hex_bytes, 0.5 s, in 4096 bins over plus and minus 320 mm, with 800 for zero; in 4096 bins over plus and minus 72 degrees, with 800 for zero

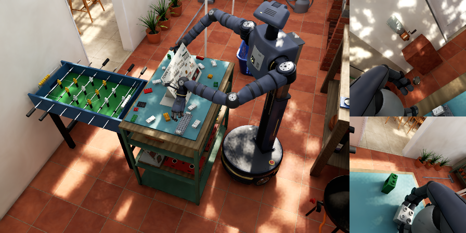R -82 1524 1975, 0 100 0, -43 0 90, 26, tips 15 27 124, 24 68 125, 6 68 125, -10 40 64, -21 39 57. L -83 1364 1171, 0 100 -4, 38 4 93, 27, tips 15 -26 125, 23 -68 125, 7 -68 126, -10 -40 66, -22 -39 60. Base. Camera 2437, -5 76 65, 100 7 0

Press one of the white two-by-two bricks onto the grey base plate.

7FE8095C4800800800E2C8018097FE7FB7E77F97FD7E57FD8017FF7E17FD8057E9800800800800800800B72800800800800800800800800800800800800800800800800800800
